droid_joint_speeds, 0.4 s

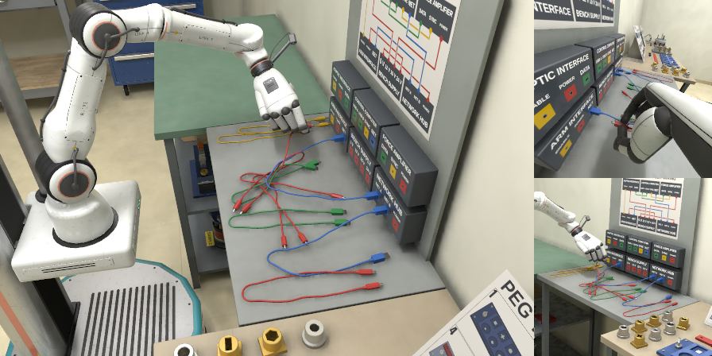R joints -28 21 92 -75 87 121, 688 116 80, 46 -5 -89, -2 -100 4, 0, tips 25 53 154, 26 79 156, 9 64 88, -14 61 79, -31 60 72. Torso joints 320. Base. Camera 428 -953 775, 11 78 -62, 99 -16 -3

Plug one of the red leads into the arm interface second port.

[0.01, 0.26, -0.24, 0.00, -0.03, 0.03, 1.00, 0.000, 0.000, 0.000, 0.000, 0.000, 0.000, 0.000, 0.000, 0.000, 0.000, 0.000, 0.000, 0.000, 0.000, 0.000, 0.000, 0.000, 0.000, 0.000]
